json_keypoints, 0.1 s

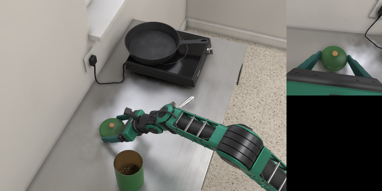R 1048 -150 17, 75 -8 -65, -11 -99 0, 110. Camera 538 654 1377, 26 -58 -77, -93 -37 -4
{"arm": {"points": [957.0, -140.2, 95.0, 1054.8, -85.7, 16.9, 1040.3, -215.0, 16.9]}}

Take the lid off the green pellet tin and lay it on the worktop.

{"arm": {"points": [957.0, -140.4, 94.5, 1055.6, -76.9, 16.3, 1039.2, -224.0, 16.2]}}
